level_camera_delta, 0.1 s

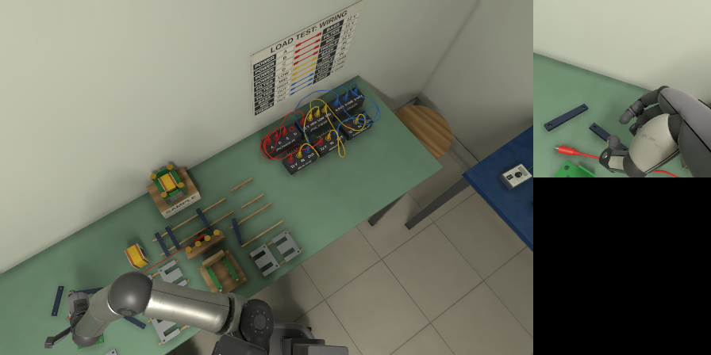R -571 1197 86, -47 88 -11, -27 -2 96, 10, tips 15 23 91, 14 55 92, 5 36 62, -8 34 55. Base. Camera 1329, 1 92 40, 100 -1 0

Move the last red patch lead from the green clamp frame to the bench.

R476560502500500501499t500500500i501500500m500500500r500500500 B500500500
